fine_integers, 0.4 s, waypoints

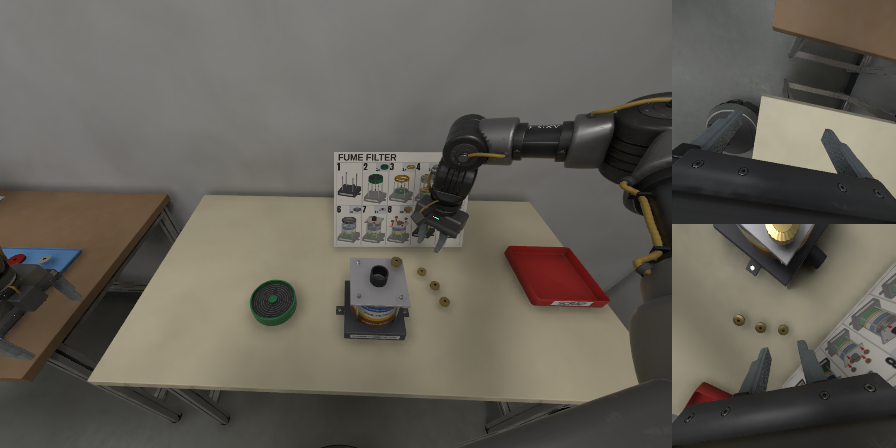R 527 -368 999, 1 0 -100, 83 56 1, 38. L 501 469 1012, 0 0 -100, 96 -28 0, 110. Base. Camera 130 -20 1519, 70 -17 -69, -24 -97 0
52652,-36817,99893,14661,27687,75,3757,50100,46949,101181,-25147,-18798,-44,11000,0,0,0

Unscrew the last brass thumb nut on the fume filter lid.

51207,-33093,105454,25498,18405,-10,3757,50085,46948,101236,-25152,-18803,-49,11000,1,0,2
